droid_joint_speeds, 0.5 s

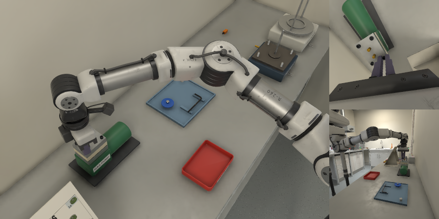R joints 10 106 -101 67 109 -87 165, 821 249 145, -1 -1 -100, -94 34 0, 9. Torso joints 608. Base. Camera 379 533 866, 36 -55 -75, -82 -57 3

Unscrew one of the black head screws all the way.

[0.02, -0.08, 0.12, 0.00, -0.11, -0.07, -1.74, 1.00, 0.000, 0.000, 0.000, 0.000]
